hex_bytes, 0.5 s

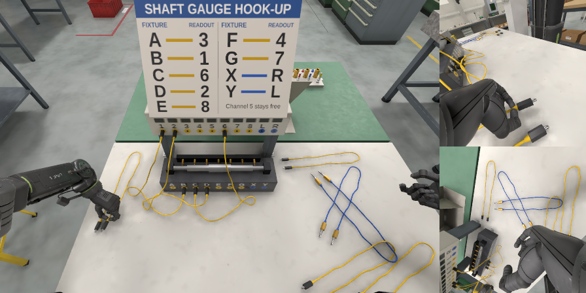R 438 438 231, -92 16 36, 17 99 1, 24, tips 13 14 90, 13 64 91, 5 37 62, -8 34 55, -18 33 50. L -386 726 230, -18 90 -39, -98 -14 12, 0, tips 14 -32 90, 16 -46 91, 5 -38 52, -9 -35 47, -18 -35 43. Base. Head 0 53. Camera 752, 0 80 61, 100 0 0

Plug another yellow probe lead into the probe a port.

800800800800800800B4C8008008008008008008008008008008008008008008009458205276C272D9A1FFF7FC7E17F88018177EE800800800800800800800800800800800800800800
